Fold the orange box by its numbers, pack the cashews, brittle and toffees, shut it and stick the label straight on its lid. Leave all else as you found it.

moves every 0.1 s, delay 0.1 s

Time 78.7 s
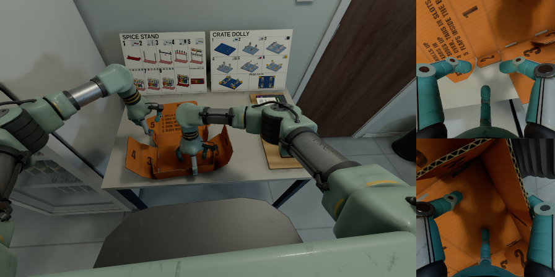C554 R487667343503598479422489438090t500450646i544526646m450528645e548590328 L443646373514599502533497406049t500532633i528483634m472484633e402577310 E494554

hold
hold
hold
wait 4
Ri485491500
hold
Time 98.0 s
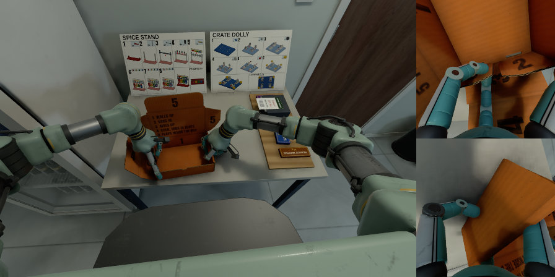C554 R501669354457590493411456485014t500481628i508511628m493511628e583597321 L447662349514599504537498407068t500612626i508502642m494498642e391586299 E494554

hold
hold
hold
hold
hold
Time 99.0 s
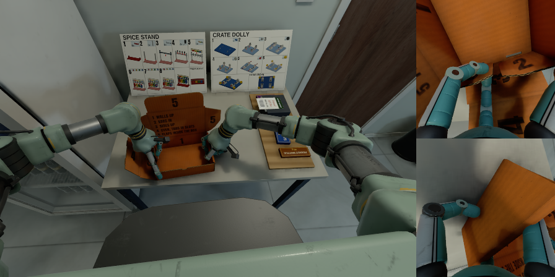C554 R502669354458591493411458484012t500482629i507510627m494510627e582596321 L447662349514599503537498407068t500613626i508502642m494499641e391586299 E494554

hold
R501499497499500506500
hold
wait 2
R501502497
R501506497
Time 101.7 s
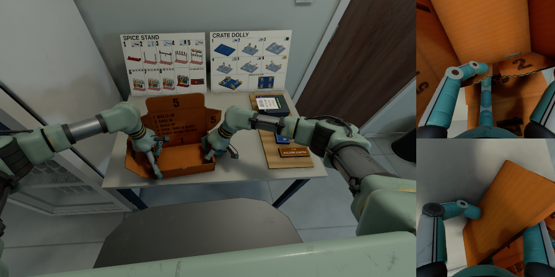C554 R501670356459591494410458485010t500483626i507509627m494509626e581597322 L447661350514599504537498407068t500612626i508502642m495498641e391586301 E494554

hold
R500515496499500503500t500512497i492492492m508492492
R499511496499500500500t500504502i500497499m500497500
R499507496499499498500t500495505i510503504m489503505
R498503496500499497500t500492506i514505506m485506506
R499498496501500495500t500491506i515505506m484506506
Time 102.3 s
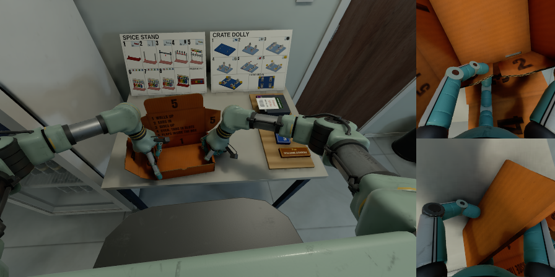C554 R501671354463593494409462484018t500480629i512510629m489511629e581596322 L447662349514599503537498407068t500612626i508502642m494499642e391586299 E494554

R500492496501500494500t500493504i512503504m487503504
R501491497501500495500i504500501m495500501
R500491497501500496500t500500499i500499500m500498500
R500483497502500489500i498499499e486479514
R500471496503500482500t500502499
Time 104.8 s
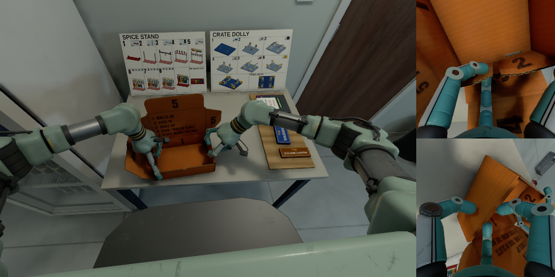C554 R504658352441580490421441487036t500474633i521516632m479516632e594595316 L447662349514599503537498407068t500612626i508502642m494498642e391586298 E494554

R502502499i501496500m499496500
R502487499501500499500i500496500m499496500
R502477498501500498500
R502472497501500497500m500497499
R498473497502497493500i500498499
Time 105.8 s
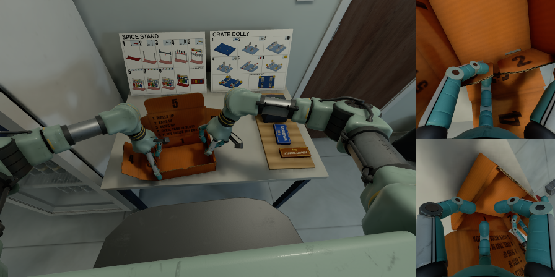C554 R500649350463593492412462472034t500474633i522511632m478511632e587585324 L447662348514599503537498407068t500612626i508502642m495498642e391586298 E494554

R482488497508489482500 Lt500496502
R490492498505494488500i500501500m500501500 Lt500495502
hold
Lt500500501
hold
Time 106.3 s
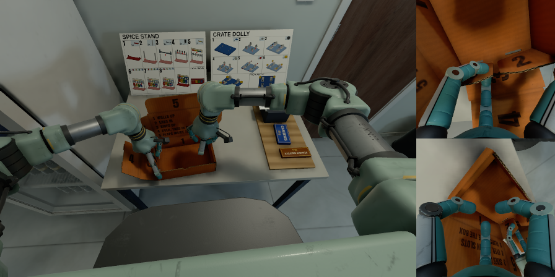C554 R495646350483599497410484459035t500474633i522512633m478512633e572576331 L447662348514599503537498407065t500608628i508502642m495498642e391586298 E494554

hold
R492502500502492496500t500496500i504502500m496502500
R484505502504485491500t500491503i511507507m489506507
R477506503505479488500t500486510i514508512m486508512
R477506503506479487500t500478513i519511512m481511512
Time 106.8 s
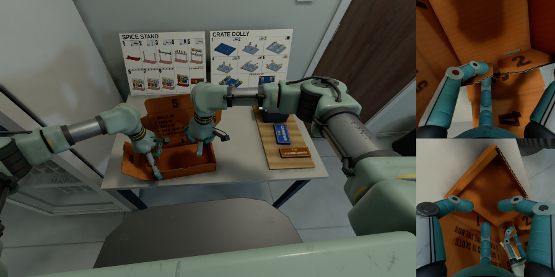C554 R492648351490599498414490449049t500468635i529516637m472516637e567575332 L447662348514599503537498407066t500610627i508502642m495498642e391586298 E494554

R484504501504485491500i514508507m485509507
R492501500
hold
R501501499
R501515500t500498500
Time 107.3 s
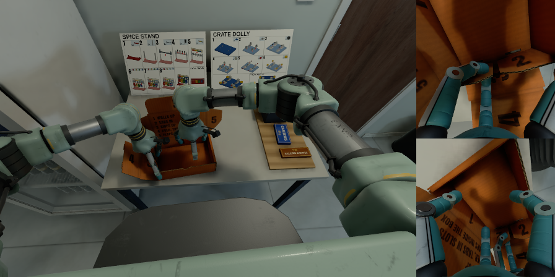C554 R487649352500600501423501436088t500449647i545526647m454526646e554574333 L448662348514599503537498407066t500610627i508502642m495498642e391586298 E494554

R499530500
R498538500t500499500
R498538500
R499532500
R501527499
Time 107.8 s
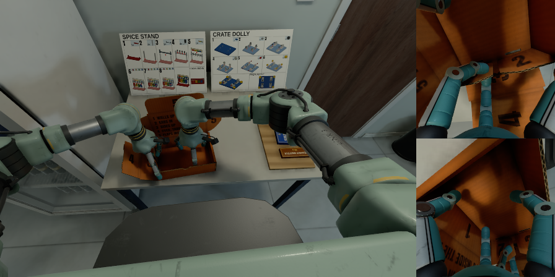C554 R486662352500600501423500436089t500447647i545526647m454527646e552582331 L447662348514599503537498407066t500610627i508502642m495498642e391586298 E494554

R501522499501500500500
R501518499
R501515499
R502514499i500501501
R503514498 Lt500502499
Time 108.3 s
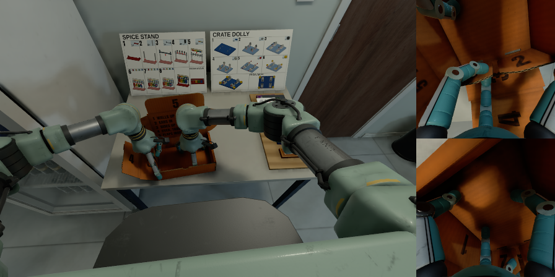C554 R486669353499600501423500436090t500447647i547525645m454526646e549588329 L447662349514599503537498407066t500610628i508502642m495498642e391586298 E494554

hold
Ri498502502 Lt500501499
Ri498502503
Rm499500501
hold
Ri498503503 Li508495499m491495500
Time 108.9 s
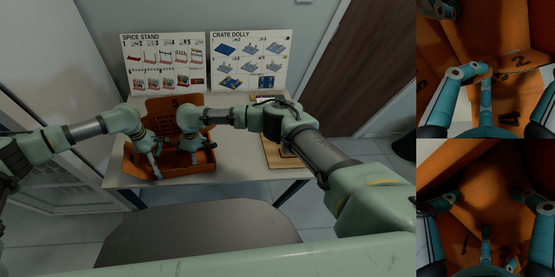C554 R485669354499600500423500436090t500447646i547525645m454526646e548589330 L447662349514599503537498407067t500611626i508502643m495498642e391586299 E494554

Ri497503503
Rm499500501 Li509495499m491495499
Ri497503503m499500501 Li510493501m490494501
Rm499500501 Li513489504m486491504
Ri497504503m499500501 Li511489505m487492505
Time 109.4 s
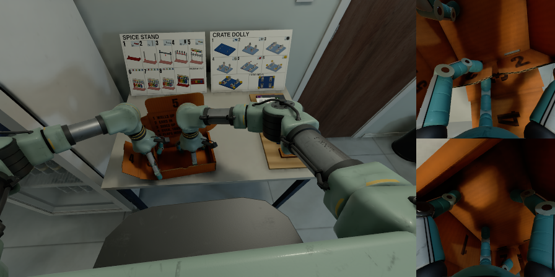C554 R485669354499600500424499435090t500447646i547526646m454526646e548589330 L447662349514599503537498407084t500611626i519494642m483491642e391586299 E494554

Rm499501502
Li503496502
hold
hold
Ri496505503 L501484493t500482514i507495495m493496496
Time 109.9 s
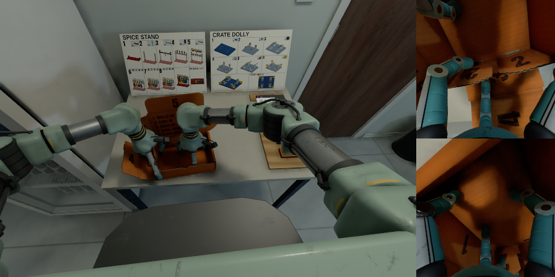C554 R485669354499600500424499435090t500447647i547526647m455526647e548589330 L447662349514599503537498407100t500611626i528485647m472484646e391586299 E494554

L503468486t500459520i500499486m500500486
L503450483t500464516i498500487
Ri496505502m498501500 L503443485t500487508i494503492m506503492e486470500
L501444490t500488504i500500502m500499502
L501453492499501500500t500480501i494504497m506503497
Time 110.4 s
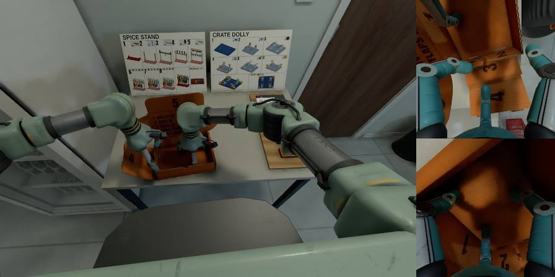C554 R486669354499600499424498435090t500447647i546526647m454526647e549588330 L448646344514599504537499407076t500578647i526485633m474485633e386578299 E494554

L499464494500507500500t500488499i496503499m504502499
L496474495502514500500t500489498i499501498m501501498
L492482496504523500500t500487499i499500500m501501500
Ri496505501 L488486496505532499500t500485500
L485489496506538499500
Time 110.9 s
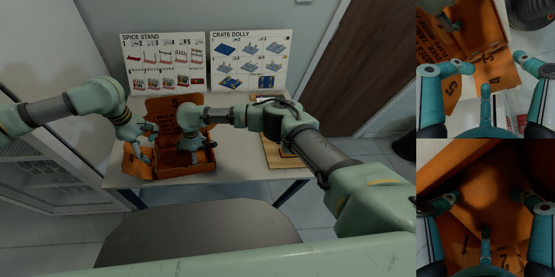C554 R485669354499600499424499435090t500447647i546526647m454527647e548588330 L446633341514599504519501402055t500554647i523487633m477487632e382570297 E494554

Ri496506501 L484491496507542499500t500498500
L483493496508544499500t500503500
L483495497508545499500t500505500
Rt500499500 L482497497508545500500t500506500
L484498497507543500500t500508501i494504497m506504497
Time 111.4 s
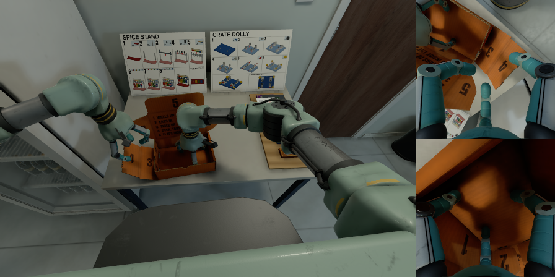C554 R486669354499600500424499435090t500447647i546526646m454527647e549588330 L439629340519598505458512410052t500552647i522487633m478487632e377571291 E494554

L489499498505531500500t500492501i484510490m516509490
Lt500508500i501500501m499499501
Ri495506502 Lt500507499
hold
Lt500503499
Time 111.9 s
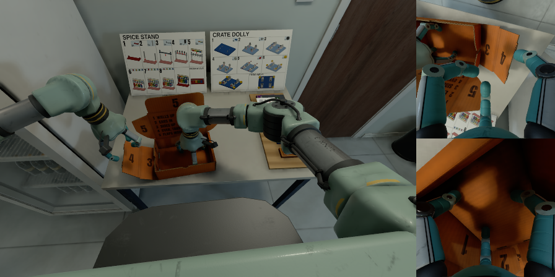C554 R486669354499600500424499435090t500447646i546526646m454527647e549588330 L436629339520598504431517430054t500560647i519489632m481489632e374572288 E494554

Lt500503499i502499500
Lt500504500i500500499m500500499
Lt500497503i489506493m511507493
Lt500480502i480512485m520512485
Lt500469499i477513481m523513481
Lt500513498i510494507m490494507
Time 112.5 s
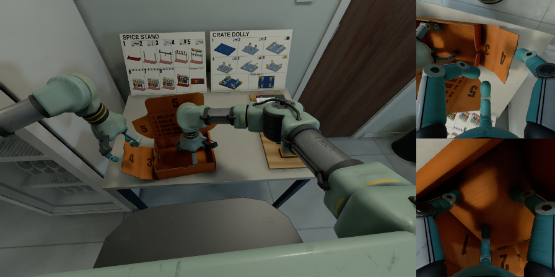C554 R486669354499600500424499435090t500447646i546526646m454527647e549588330 L436629339520598503431517430040t500557649i512493626m488493626e374572288 E494554

Lt500517498i515490510
Rm498500500 Lt500515498i514490509
Lt500502498
Ri495506503 Lt500502499
Lt500503500m499499500
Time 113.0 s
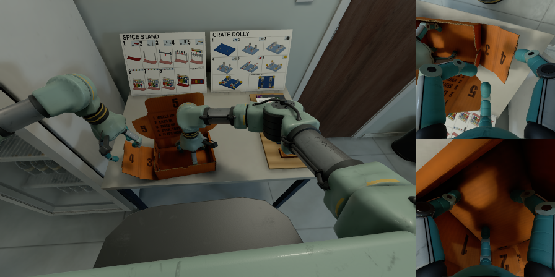C554 R486669354499600500424499435090t500447646i546526646m454527646e548588330 L436629339520598503431517430056t500561647i521488632m479488633e374572288 E494554

hold
Rt500499501i495506503m499500501 Lt500499500
Lt500498500
Lt500497500
Rt500498500i495507502 Lt500497500
Lt500497500
hold
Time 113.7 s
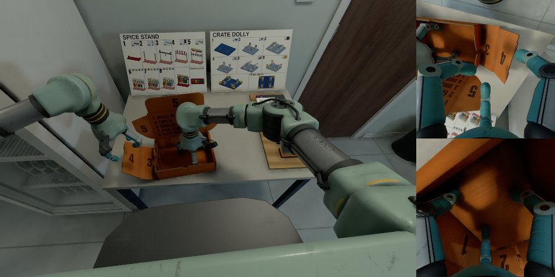C554 R486669354500600499424499435090t500447647i546526647m454526647e548588330 L436629339520598503431517430056t500559646i522488632m478487633e374572287 E494554

hold
Ri495507501
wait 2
Lt500499502i491505495m509506494
Rt500499499 Lt500484501i481511487m519511486
Lt500471497i476514480m524514480
Lt500474496i484509487m516509488
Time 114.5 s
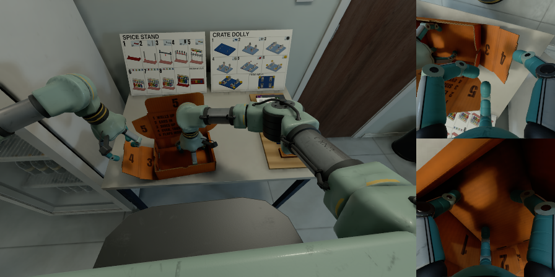C554 R486669354499600500424499435091t500446647i546526646m454526646e548588330 L436629339520598503431517430040t500554648i513493627m487492627e374572288 E494554

Rt500501500 Lt500521499i515490510m485490511
Lt500522502
Lt500509501i514489509
Lt500509499
Rt500501501 Lt500511500
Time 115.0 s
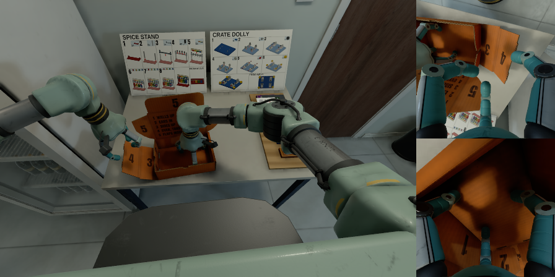C554 R486669354499600499424499435091t500446646i546527646m454527646e549588330 L436629339520598503431517430049t500553647i520489632m481489632e374572287 E494554

Rm499500501
Lt500505500
Rt500501500 Lt500503499
Lt500500499
Lt500498500
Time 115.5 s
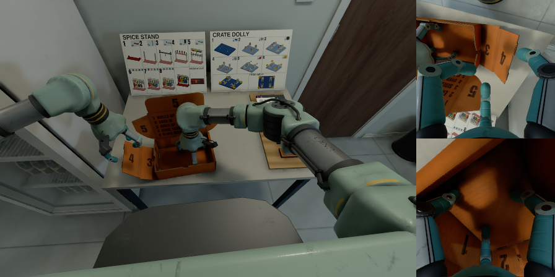C554 R486669354499600500424499435091t500447647i546527646m454527646e549588330 L436629339520598503431517430060t500564647i522488632m478487633e374572288 E494554

Ri494506502 Lt500495500
Rt500502500 Lt500495500
Lt500496500
Lt500497500
hold
L499500500501501499500
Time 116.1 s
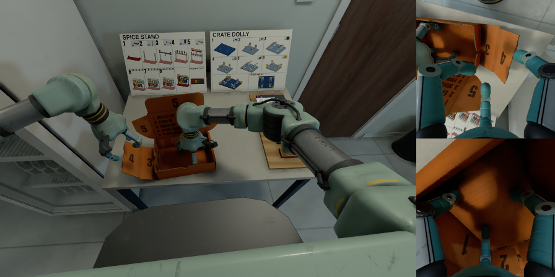C554 R486669354499600500424499435091t500447647i546527646m454527647e549588330 L436629339520598503431517430056t500558647i522488632m478487633e374572287 E494554

L491507500504507495500
Rm500499501 L480515499508514491500t500503501i499500500m501501500
L471522499511520488500t500496502i488507493m512507493
L467524499513522487500t500481500i479512485m521512485
L467525499514523486500t500471497i477513481m523513481
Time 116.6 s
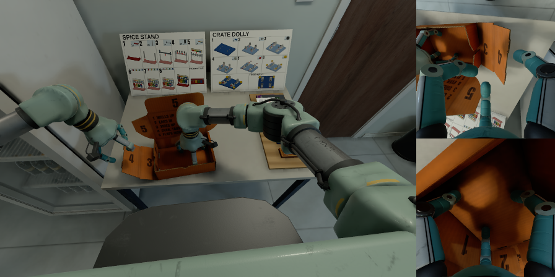C554 R486669354499600500424499435090t500447647i546527646m454527647e548588330 L430634339532595508423530444045t500556648i515491629m485491629e370576280 E494554

L467525499514523486500t500476495i486508489m514508489
L468525500514524486500t500525500i515490511m485490510
L470526500514523486500t500525501
Ri494505502 L484535501512516484500t500511500
L500545502509509481500t500508499i507495503
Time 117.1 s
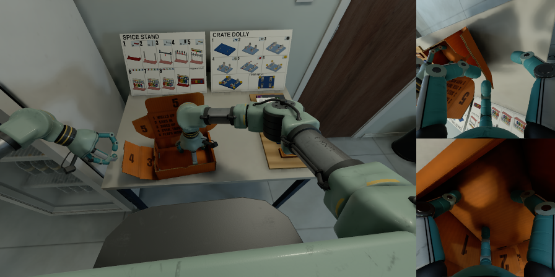C554 R486669354499600500424499435090t500447647i546527646m454527647e549588330 L417645339554583511419555479048t500556647i518490631m482490631e367583266 E494554

L515543503506503480500t500508500m498498501
Rm500499501 L522533504504501482500t500510500
L528518505503500485500
Rt500501500 L532507506502500489500
Rt500500501 L534495506502500493500t500502500
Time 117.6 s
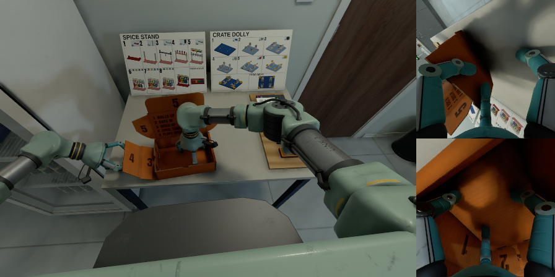C554 R486669354499600500424499435090t500448647i546527646m454527647e549588330 L424659341575565514436576488058t500561647i522487633m478488633e373597266 E494554

Rt500500501 L535486506t500501500
Rt500500501 L536480506t500499500
Rt500500499 L537477507500500500500
Rt500500499i493505502 L539482507499500503500t500498500
L541488508499500506500t500498500
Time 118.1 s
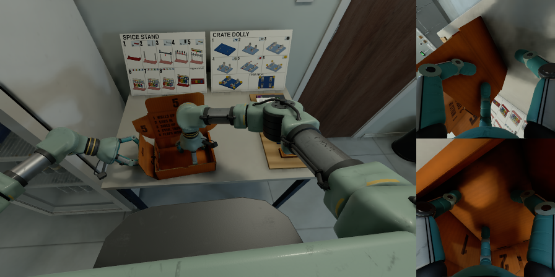C554 R486669354499600500424499435090t500448647i546527646m454526647e549588330 L439653343577562514439579489057t500560647i522488633m478488633e376600269 E494554

Rm500499501 L538499507498500511500
L532508506497500515500
L522512504496500521500t500502501i498501499m502501499
Rt500499500 L514512502495500525500t500494502i487507493m512507493
L509516501495500527500t500478500i479511486m521511486
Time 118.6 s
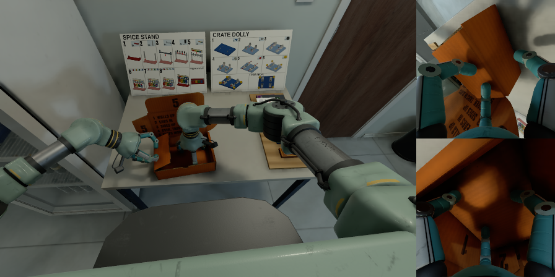C554 R486669354499600500424499435090t500447646i546526646m454526647e549589330 L452654346563577512425564486055t500559647i521489631m480489631e380598278 E494554

L505520501495500524500t500470497i478513483m522513483
L501513500498500510500t500478496i487508492m513508492
Rm500499500 L496503499501500493500i491505497m507503498
L494496498503500480500t500494493i509492512m488490514
Rm501499500 L494495498504500473500t500487482i514490511m480485514
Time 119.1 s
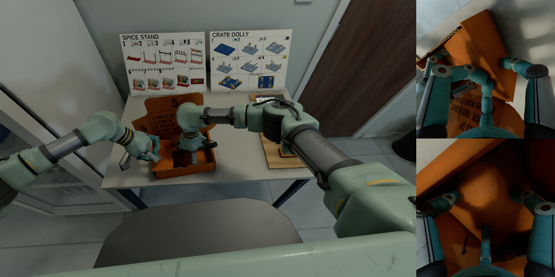C554 R485669354499600499424499435090t500447646i546527646m453526647e548589330 L452656346550586509415551484017t500535646i508497623m493499622e382595285 E494554

L495496499505500472500t500488481i515491509m477484513
Ri494506502 L495497499506500471500t500493485i513494505m479488508
Rt500501501 L495498499506500472500t500499497i509496503
L494500499506499472500t500503505i507498502m493498501
L494502499506499472500t500504507m501502499
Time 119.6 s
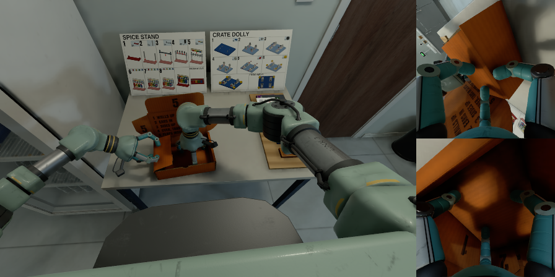C554 R486669354499600499424499435090t500447647i546526646m454526646e548588330 L452654346580558514443581489042t500522626i524486633m468480637e381603274 E494554

Rm501499501 L493505499506499473500m508506497
L496507500t500498501i494504497m507505499
L499510500501500494500t500496500i491505496m506504499
Ri494506502 L501512500499500504500t500496499i491505495m504503499
L502513500498500508500i494505496m504504498
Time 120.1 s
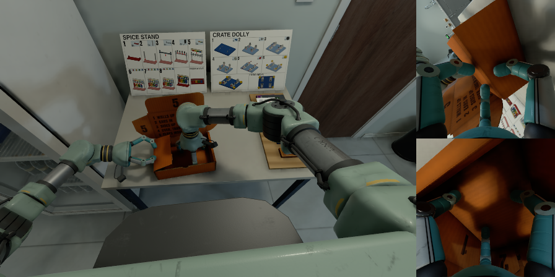C554 R486669354499600500424499435090t500447647i546527646m454526647e548588330 L450656346592534517466594494036t500522631i522486632m474483635e387612270 E494554

L502515500498500509500t500498499i494506497m505505497
Rm502499501 L501516500498500509500m505505497
L501514500499500507500t500499500i494509497m506506497
Rt500500499 L500510499499500506500t500496500i492511496m507507494
L501499499497500510500t500499501m507509494
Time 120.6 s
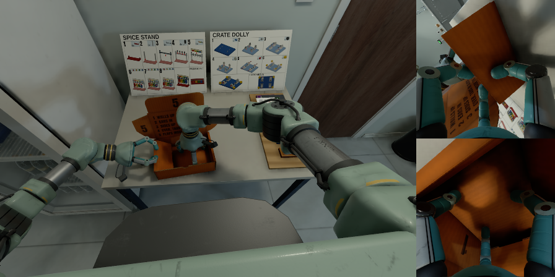C554 R486669354499600500424499435090t500447647i546527647m454526647e548589330 L451659347588544517457590493033t500518629i518482631m477482634e386611272 E494554

L503488499496500516500t500498501i494511497m504508496
L505485500495500521500t500500501i497509498m501506497
L506488500495500524500t500499501i499506499m498502499
L507493501495500526500t500500501i501504500m497500500
L508496501495500527500i502502501m496499501
